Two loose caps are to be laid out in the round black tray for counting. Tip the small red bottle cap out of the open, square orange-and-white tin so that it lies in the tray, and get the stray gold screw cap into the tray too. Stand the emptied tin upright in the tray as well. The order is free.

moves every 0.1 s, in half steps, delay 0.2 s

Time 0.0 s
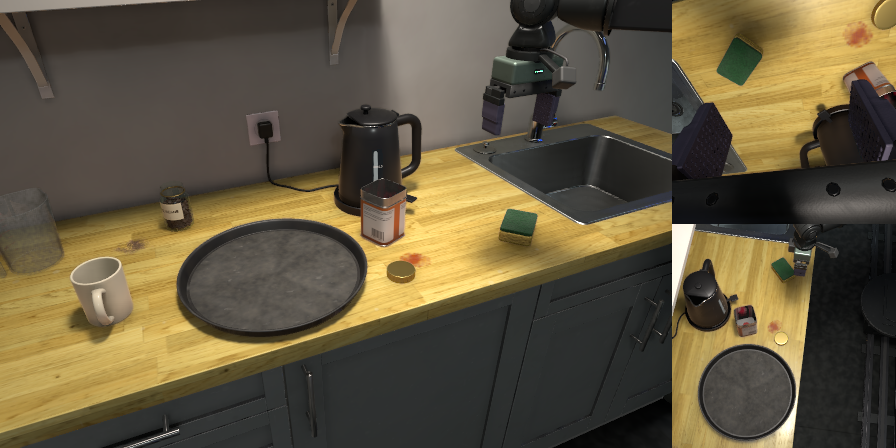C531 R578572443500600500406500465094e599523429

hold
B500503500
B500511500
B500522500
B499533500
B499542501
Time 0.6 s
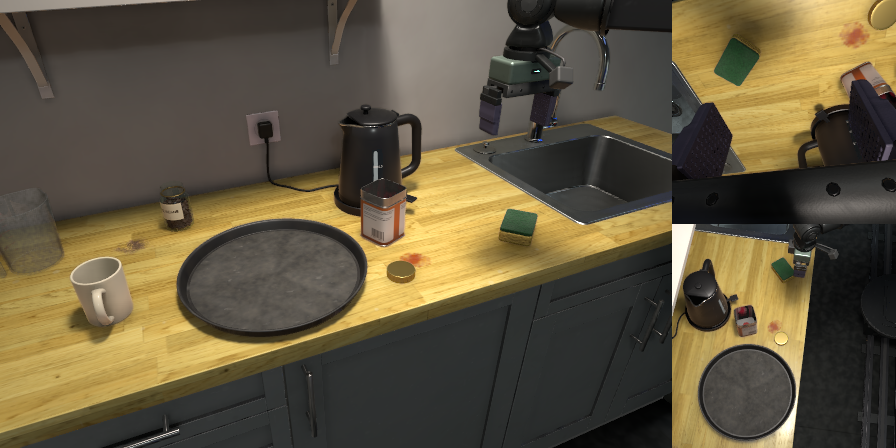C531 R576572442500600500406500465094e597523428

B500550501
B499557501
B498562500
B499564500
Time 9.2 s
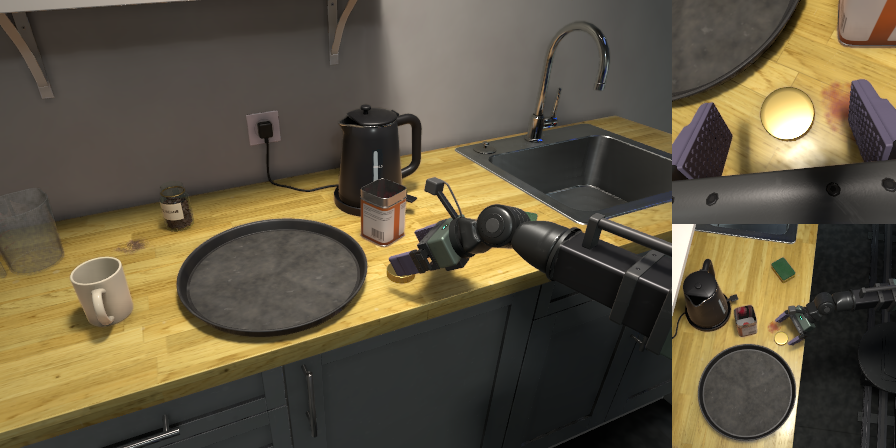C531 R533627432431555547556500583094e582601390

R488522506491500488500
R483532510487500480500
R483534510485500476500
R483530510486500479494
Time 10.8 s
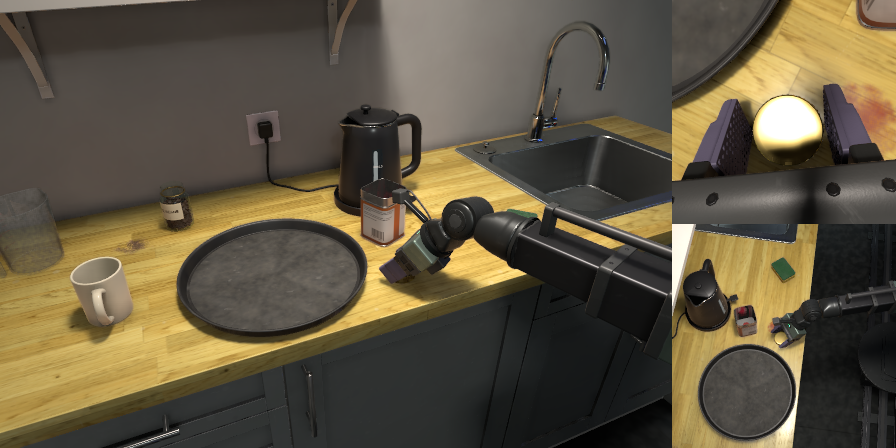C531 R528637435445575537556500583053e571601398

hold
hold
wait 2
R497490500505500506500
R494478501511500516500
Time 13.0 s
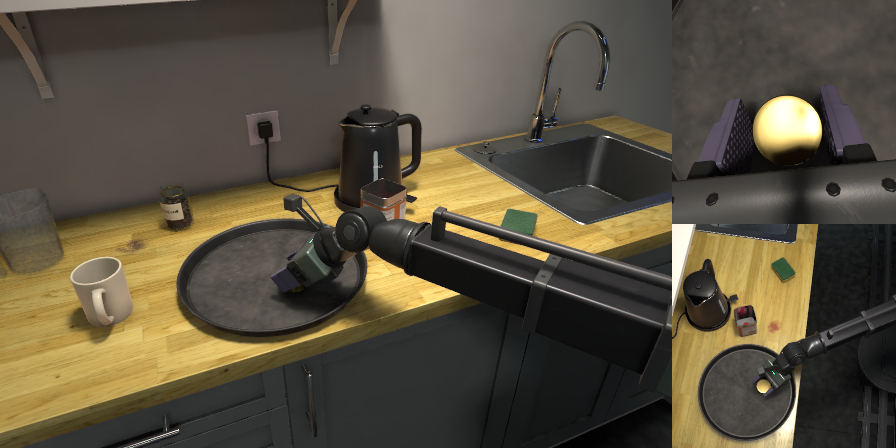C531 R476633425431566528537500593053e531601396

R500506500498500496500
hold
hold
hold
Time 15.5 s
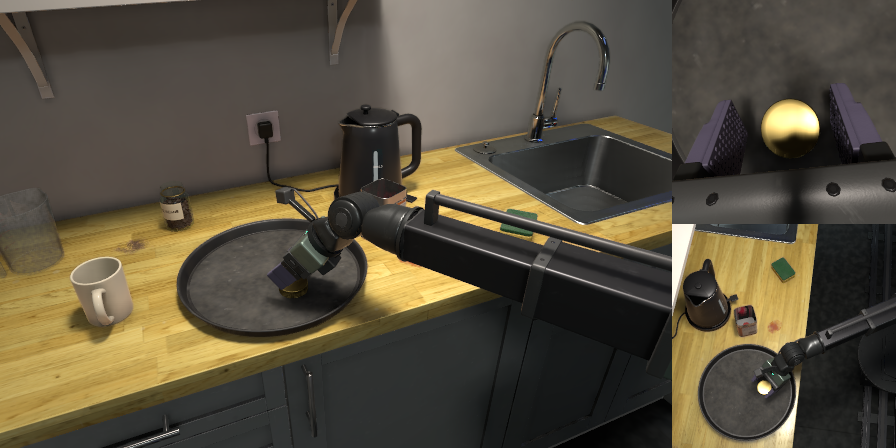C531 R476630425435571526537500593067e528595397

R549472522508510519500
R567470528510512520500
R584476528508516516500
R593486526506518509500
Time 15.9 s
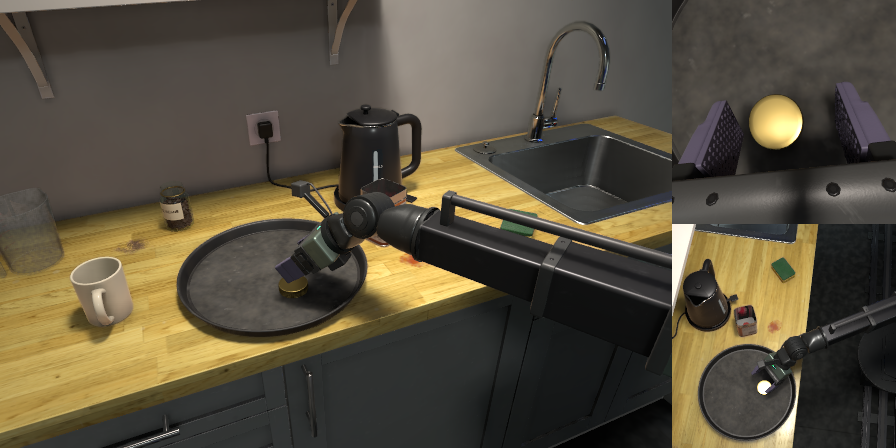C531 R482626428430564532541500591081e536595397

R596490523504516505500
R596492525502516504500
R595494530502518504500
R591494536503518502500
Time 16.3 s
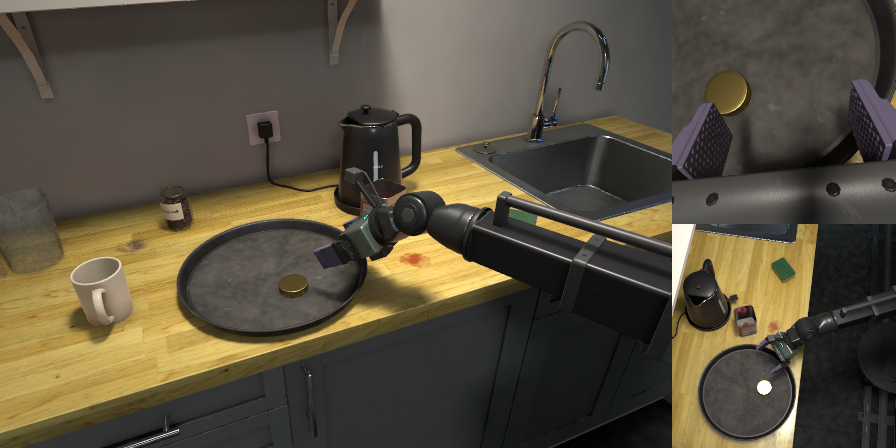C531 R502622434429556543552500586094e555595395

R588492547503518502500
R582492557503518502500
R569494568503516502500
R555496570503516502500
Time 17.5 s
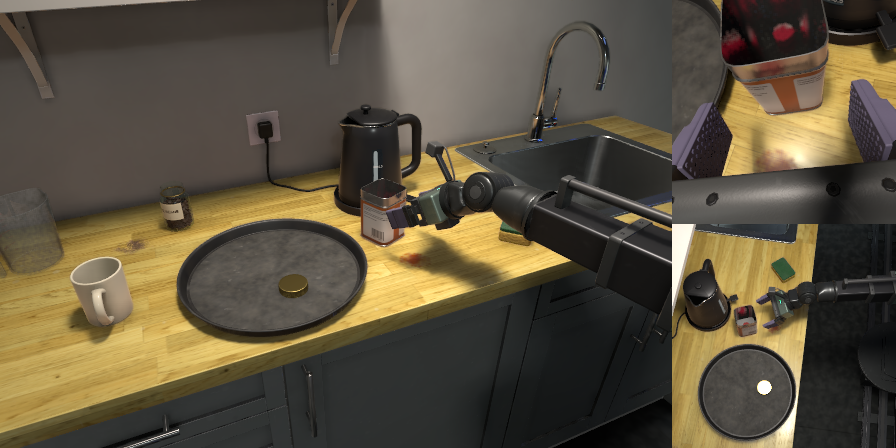C531 R536619458440550562572500570094e579595407

R469520534490500493500
R469522534490500490500
R473518529492500491500
R479512521495500494495
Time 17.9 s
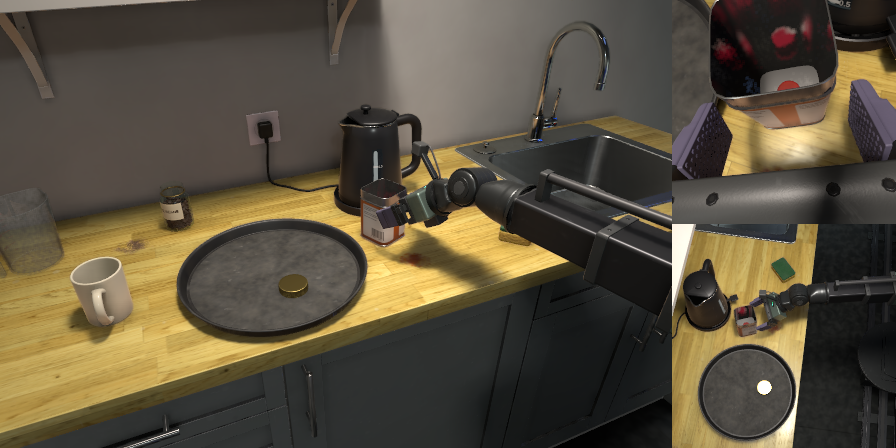C531 R531623464443556559572500570094e574595413

R485508514495500496500
R490506510497500498495
R495504506
hold
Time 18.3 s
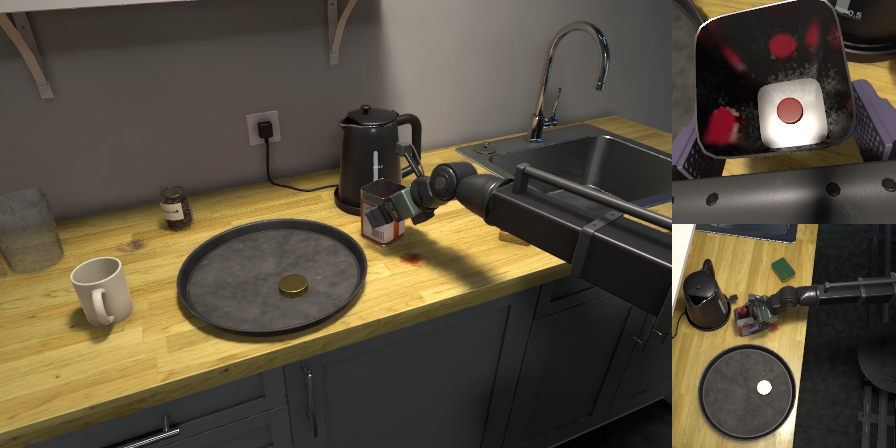C531 R526625468445562557572500570094e568595420

R498500499500500500495
hold
R500500500500500500495
hold
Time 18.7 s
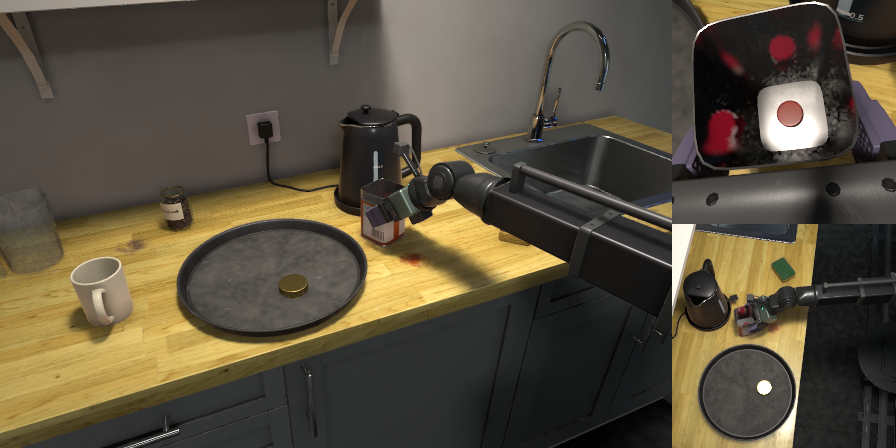C531 R526625469446562556572500570084e567595421

R500500500500500500495
hold
R500500500500498500495
hold
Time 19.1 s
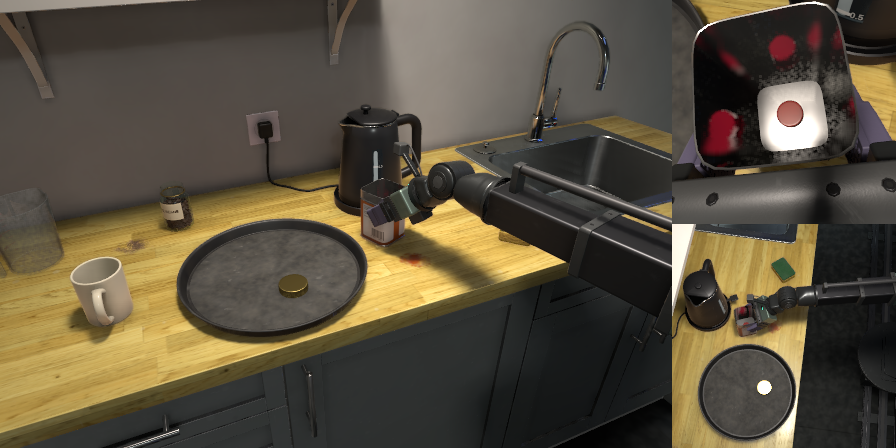C531 R526625469446562556572500570075e567595421

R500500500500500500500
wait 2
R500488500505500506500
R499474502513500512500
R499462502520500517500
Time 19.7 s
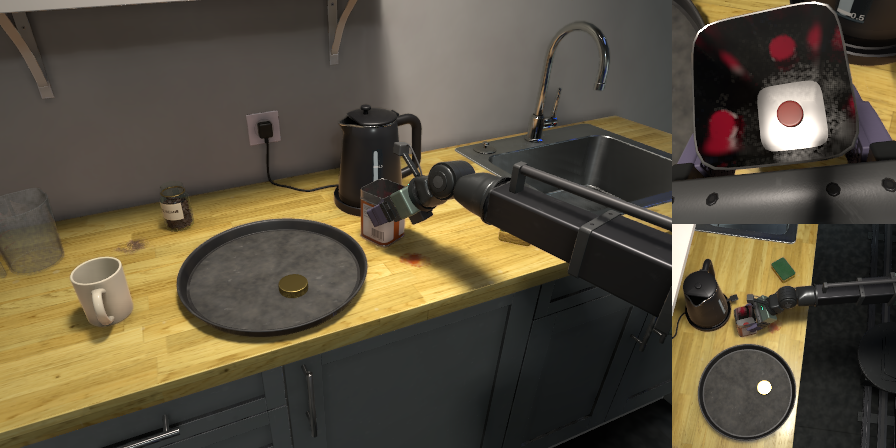C531 R526625469445562556571500570075e567595421

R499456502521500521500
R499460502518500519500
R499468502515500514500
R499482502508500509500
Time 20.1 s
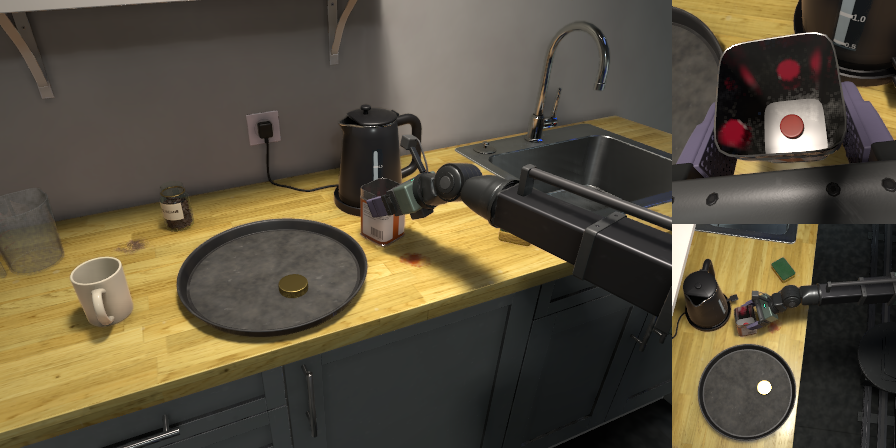C531 R526618469438548563571500570076e570595418

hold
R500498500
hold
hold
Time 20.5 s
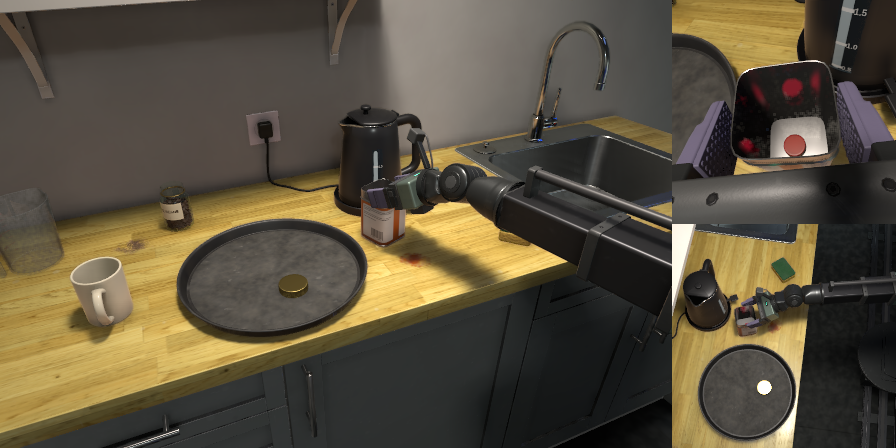C531 R525614469435539566571500570076e571595417

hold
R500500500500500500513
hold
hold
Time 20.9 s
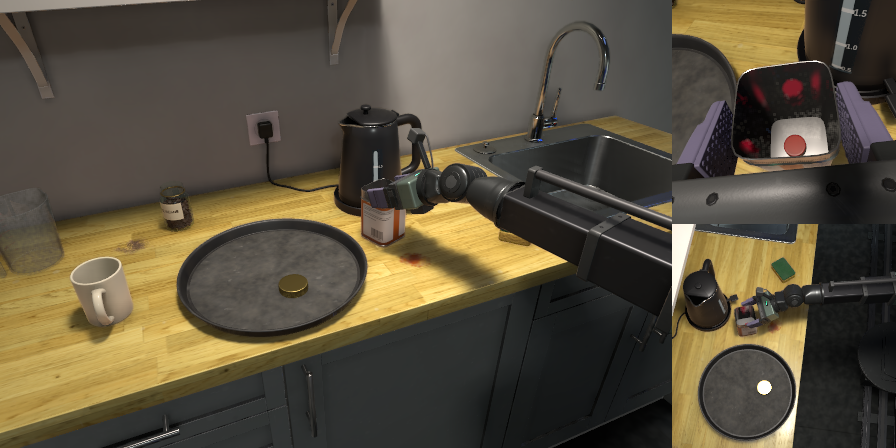C531 R525614469435539566571500570075e571595417

hold
hold
hold
hold
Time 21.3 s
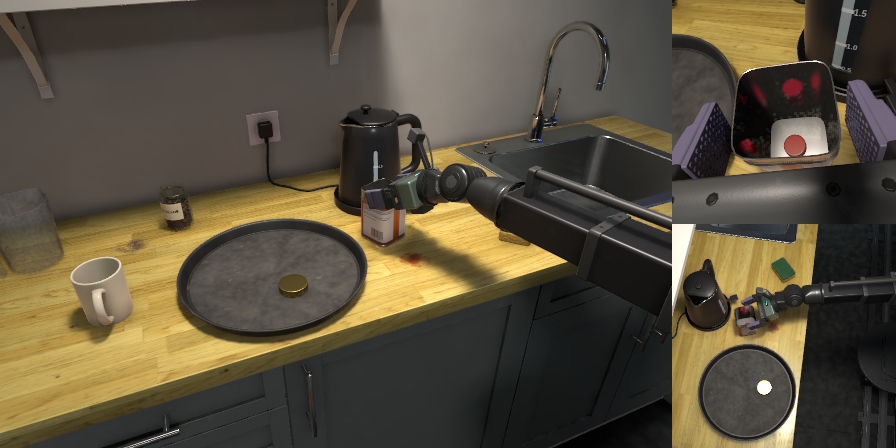C531 R525614469435539566571500570089e571595417

hold
R501512498495500494505
R501524498488502489500
R503534500485502484500
R504538498482502481500
R504534498482502484500
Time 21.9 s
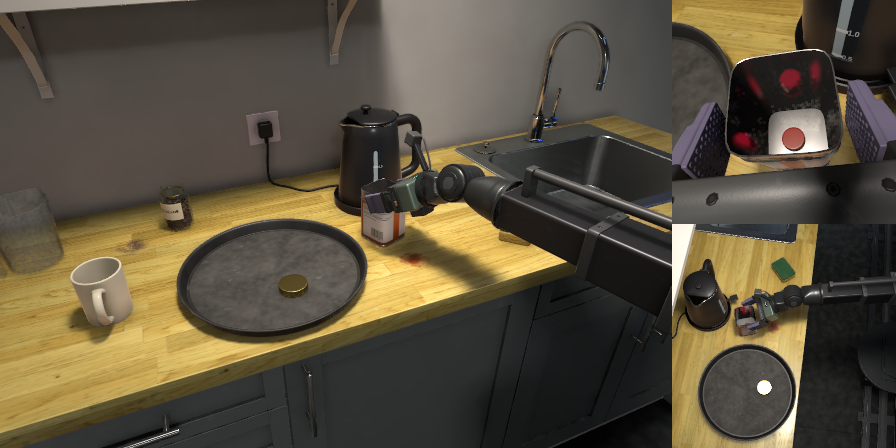C531 R526617469438546564572500569089e570595417

R502528497485502486495
R501518498490500490500
R500510500494500495495
hold
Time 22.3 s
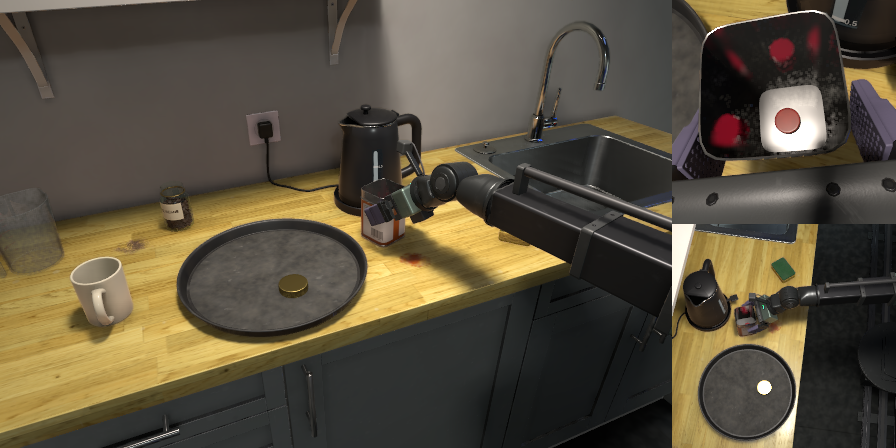C531 R526624469445560558573500569094e567595420

R500500500500500500495
R501500498
R500500500500500500495
R500500500
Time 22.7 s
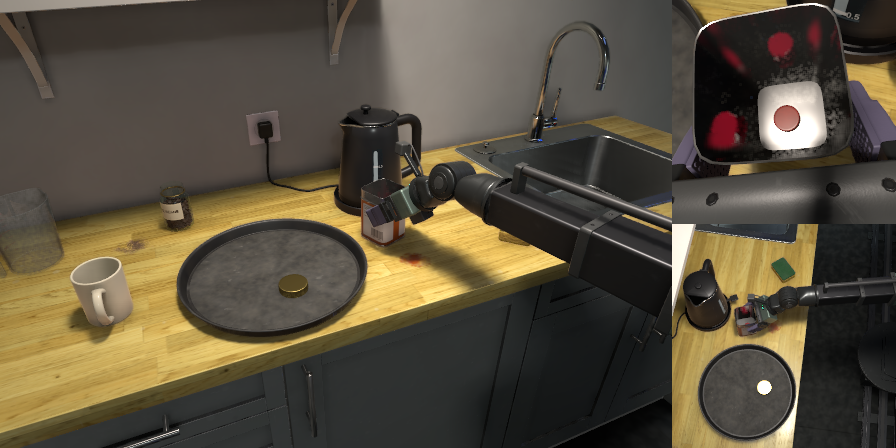C531 R527625469446561557573500569084e567595420

R500500500500500500495
hold
R500500500500500500495
hold
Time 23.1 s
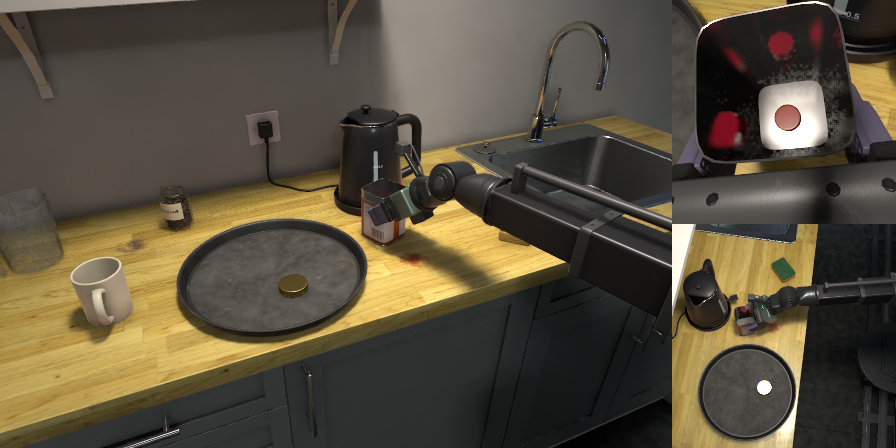C531 R527625469446561557573500569075e567595420

R500500500500500500495
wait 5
R499488502506500505500
R499474502513500512500
R500462500520500517500
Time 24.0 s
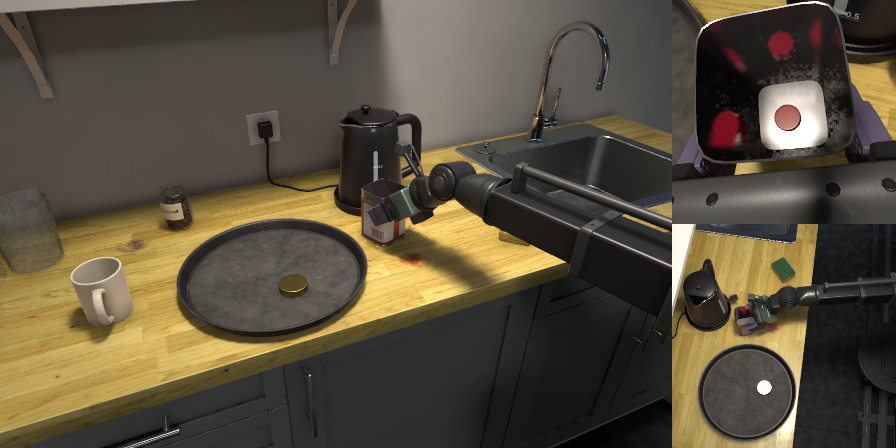C531 R526625469446561558573500569075e567595420

R499456502523500520500
R499460502520500517504
R499468502515500514500
R500482500
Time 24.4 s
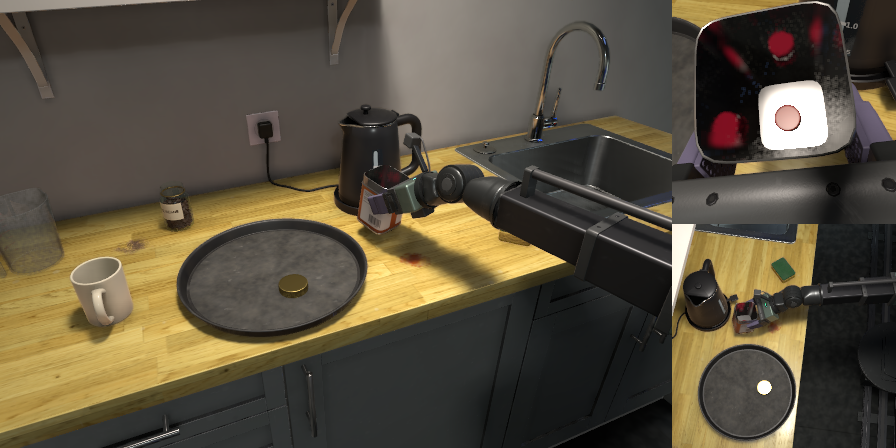C531 R526616469438543566573499569075e570595416

hold
R500498500502500501500
hold
hold
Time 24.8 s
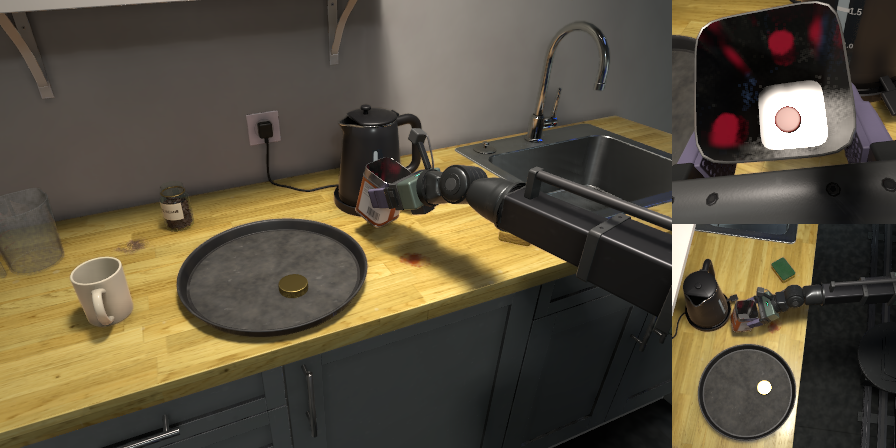C531 R526614469437539567573500569075e571595416

hold
R476498489500496500500
R447498480500490500500
R421498472500486500500
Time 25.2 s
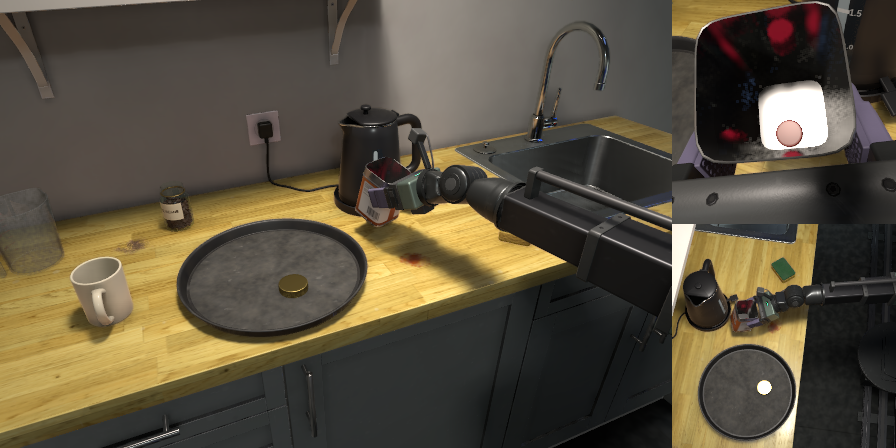C531 R525614469437538567573500569075e571595416

R407498467499482502500
R401498462500482500500
R401498462500482500500
R401498462500480500500
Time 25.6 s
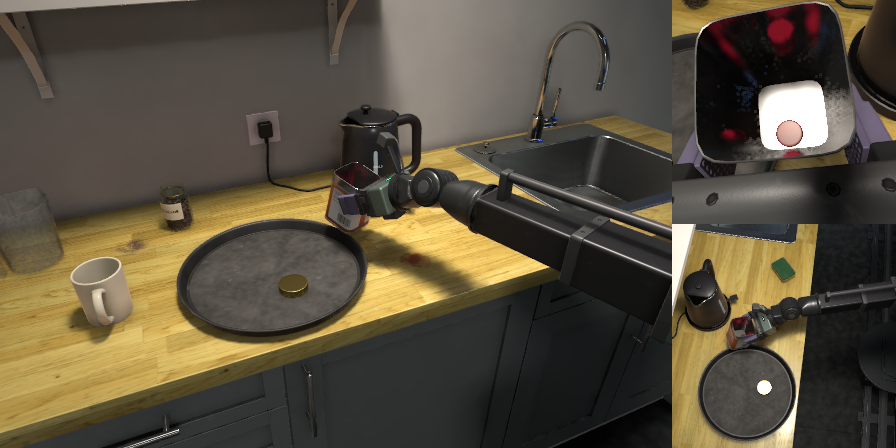C531 R504614461429538558563500577075e556595414

R398498463500480500500
R398498463500480500500
R401498462504478498500
R407498464523472490500
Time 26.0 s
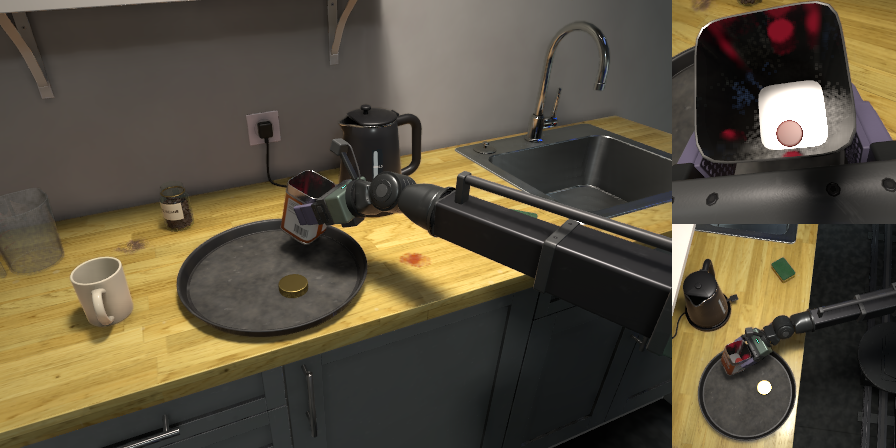C531 R485614454422539549553499585075e543595413

R414498468544464478500
R434498475562458472500
R455498483574456466500
R473498489579458465500
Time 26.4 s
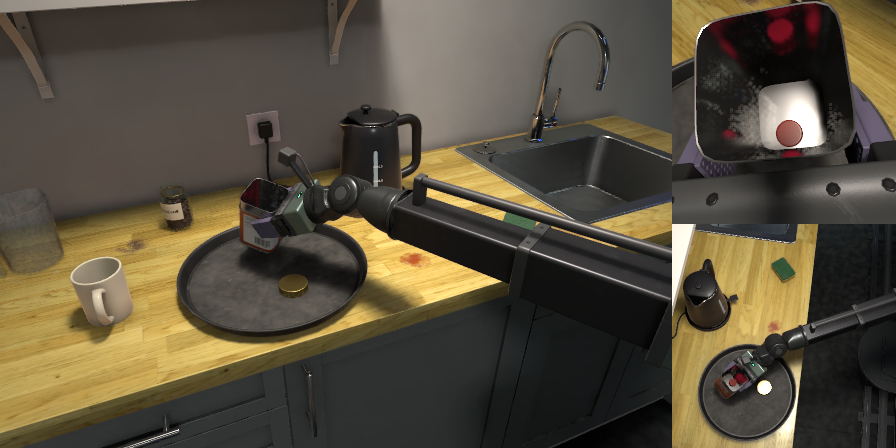C531 R465614447416538539530473592075e527595412

R483498492581460466500
R491500496583462467500
R494500498583462467500
R498500499581462466500
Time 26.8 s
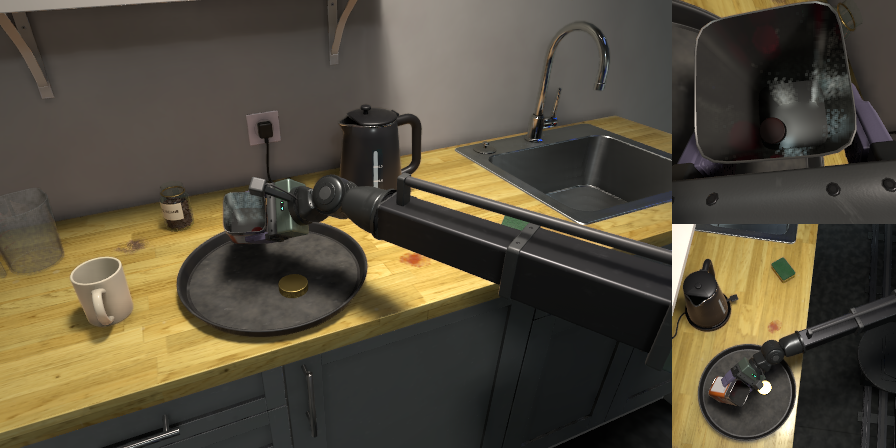C531 R459614444415539535490422561075e520595411

R500498500581464466500
R500498500577464468500
R500500500571466469500
R503506500560472470500
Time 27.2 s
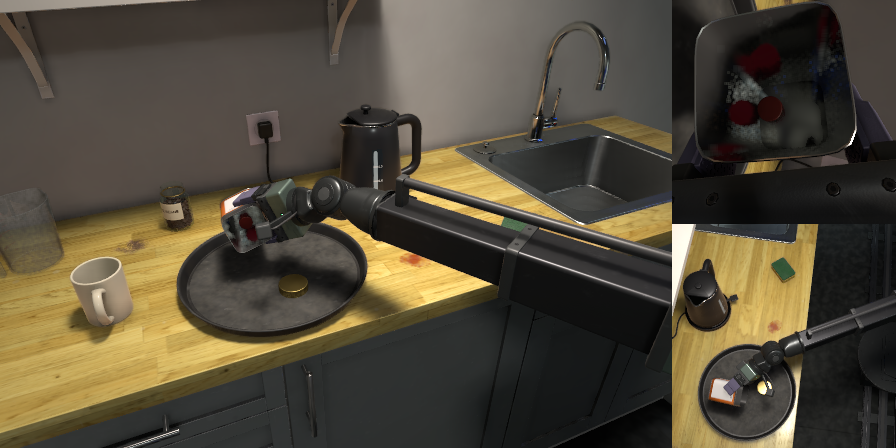C531 R459614444414538535459409498075e520595411

R503512500549476472500
R500510500541478473500
R500506500536482479500
R501500498531484489500
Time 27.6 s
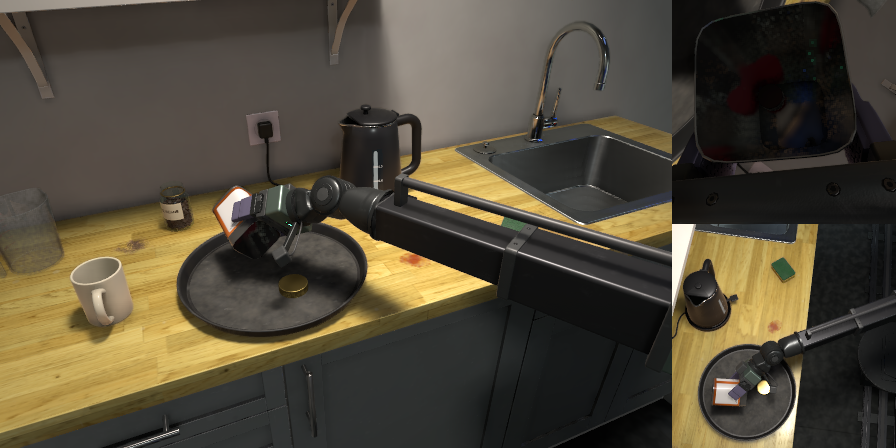C531 R459616444416542534446431452075e520595412

R501496498528488493500
R500488500523492500500
R500484500519492505500
R499482502514496508500
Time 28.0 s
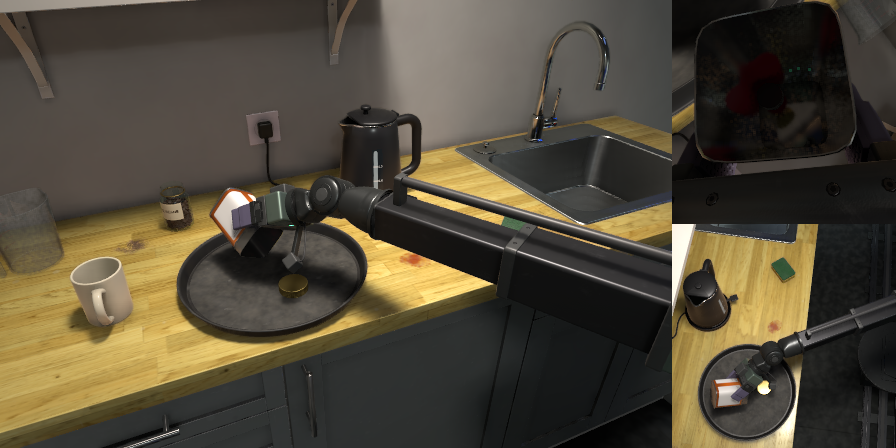C531 R459615444416542534447450432075e519595412

R500480500507500510500
R500480500504500511500
R502480501504500511500
hold
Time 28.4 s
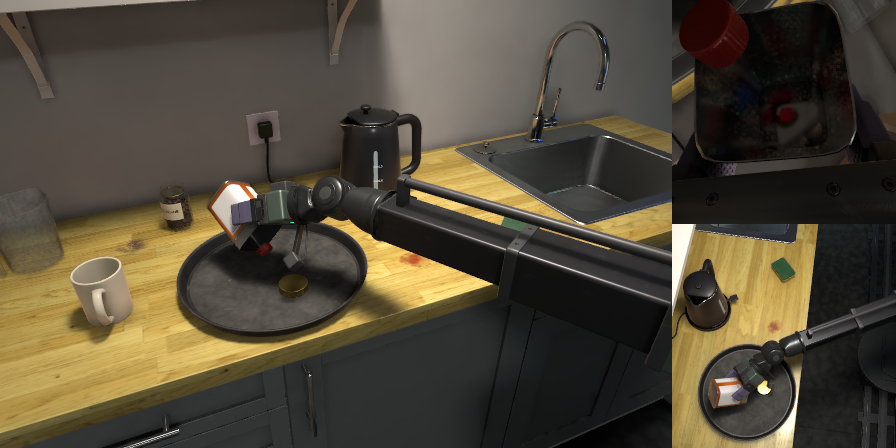C531 R459612444413534535451453426075e520595411

hold
hold
R498500499481506508500
R498502499461514515500
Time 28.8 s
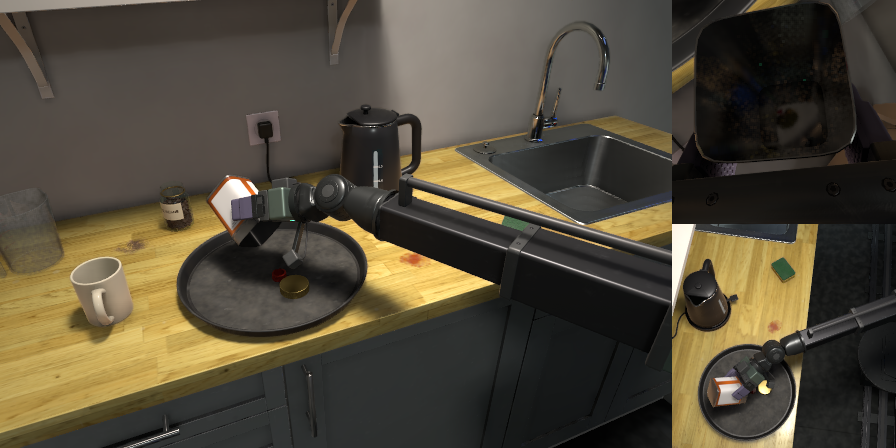C531 R459610444412531536453452426075e521595411

R500504500441520521500
R500506500427526527500
R500508500420530530500
R500508500417530530500
